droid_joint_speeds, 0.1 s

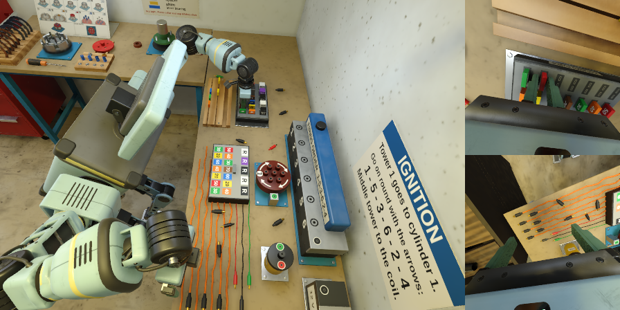R joints 21 132 40 90 133 -105 27, 440 -373 268, 0 0 -100, 0 100 0, 110. L joints 0 117 40 102 111 -86 36, 489 420 56, 1 0 -100, -14 99 0, 17. Torso joints 268. Base. Camera 543 -495 912, -5 58 -81, 98 17 6

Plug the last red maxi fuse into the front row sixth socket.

[0.00, 0.00, 0.00, 0.00, 0.00, 0.00, 0.00, 0.00, 0.00, 0.00, 0.00, 0.00, 0.00, 0.00, 0.00, 0.82, 0.000, 0.000, 0.000, 0.00]
